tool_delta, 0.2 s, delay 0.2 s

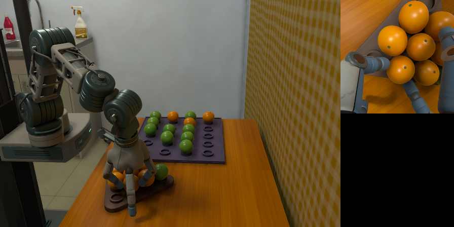R -127 522 781, -3 97 26, 99 0 12, 39, tips 0 -30 157, 98 0 156, 0 28 157, -98 0 156. Base. Camera 580, -1 37 93, 100 3 0

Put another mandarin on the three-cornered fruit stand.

R499500502500500500507t500495500i500500500m500505500r500500500 B500500500
